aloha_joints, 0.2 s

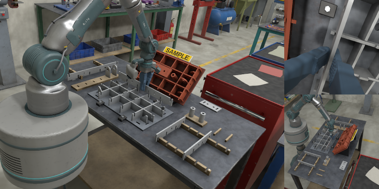R joints 17 40 105 0 34 -93, 550 -159 64, 1 0 -100, -97 25 -1, 6. Torso joints 255. Base. Camera -545 -656 692, 80 36 -49, 47 -88 12
[0.297, 0.703, 1.834, 0.002, 0.595, -1.615, 0.06, 0.255, 0.000, 0.000, 0.000]

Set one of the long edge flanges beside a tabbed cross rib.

[0.297, 0.708, 1.837, 0.002, 0.587, -1.614, 0.00, 0.255, 0.000, 0.000, 0.000]
